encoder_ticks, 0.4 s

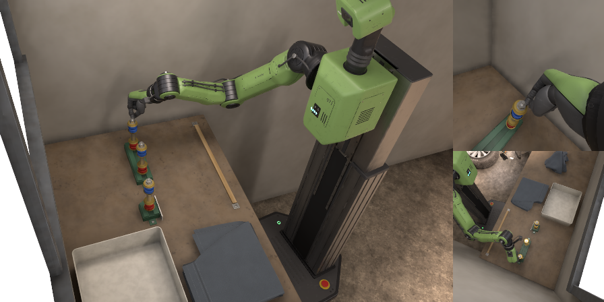R joints 23 34 99 -99 73, 549 -441 974, 23 4 -97, 24 -97 2, 0, tips 9 53 117, 17 51 123, 7 45 62, -11 43 56. Torso joints 741. Base. Camera 971 685 2109, -41 -55 -73, -86 50 11
2309,2430,3176,925,2883,0,9,53,117,17,51,123,7,45,62,-11,43,56,741,0,0,2048

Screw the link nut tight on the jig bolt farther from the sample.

2310,2429,3179,922,2883,0,17,69,107,24,23,107,7,45,63,-10,43,56,741,0,0,2048
